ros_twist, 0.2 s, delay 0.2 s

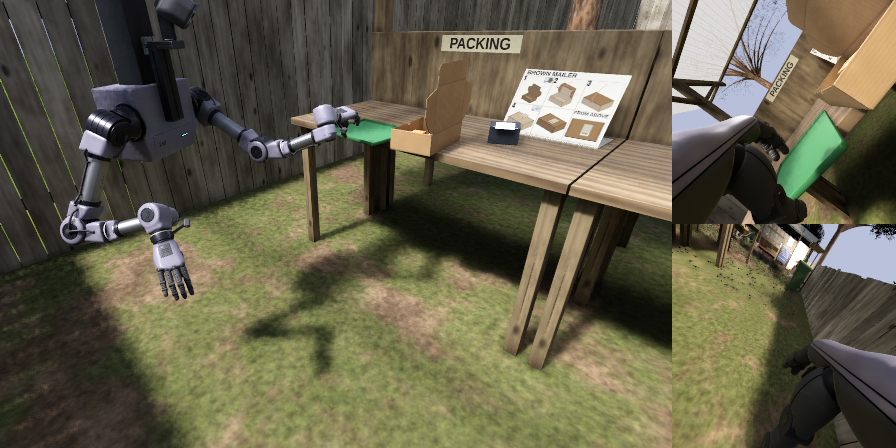R 360 -410 650, 7 0 -100, 74 -68 5, 96, tips 15 -12 123, 26 105 124, 5 106 125, -16 106 122, -40 102 103. L 657 399 931, -6 64 -77, -42 -71 -56, 61, tips 15 -8 124, 24 -84 125, 5 -84 125, -11 -40 66, -27 -38 59. Base. Camera 1096 -1116 1332, -28 83 -48, 95 31 -3

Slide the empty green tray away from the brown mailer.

right_twist: {linear: {x: 0.000, y: 0.000, z: 0.000}, angular: {x: 0.00, y: 0.00, z: 0.00}}
right_gripper: {position: 0.096}
right_thumb: {thumb_x: 0.000, thumb_y: 0.000, thumb_z: 0.000}
right_index: {index_x: 0.000, index_y: 0.000, index_z: 0.000}
right_middle: {middle_x: 0.000, middle_y: 0.000, middle_z: 0.000}
right_ring: {ring_x: 0.000, ring_y: 0.000, ring_z: 0.000}
right_little: {little_x: 0.000, little_y: 0.000, little_z: 0.000}
left_twist: {linear: {x: 0.132, y: 0.057, z: -0.008}, angular: {x: 0.00, y: 0.00, z: 0.00}}
left_gripper: {position: 0.035}
left_thumb: {thumb_x: -0.001, thumb_y: -0.033, thumb_z: 0.000}
left_index: {index_x: -0.002, index_y: 0.035, index_z: 0.000}
left_middle: {middle_x: 0.000, middle_y: 0.037, middle_z: 0.000}
left_ring: {ring_x: 0.000, ring_y: 0.000, ring_z: 0.000}
left_little: {little_x: 0.000, little_y: 0.000, little_z: 0.000}
cmd_vel: {linear: {x: 0.000, y: 0.000}, angular: {z: 0.00}}
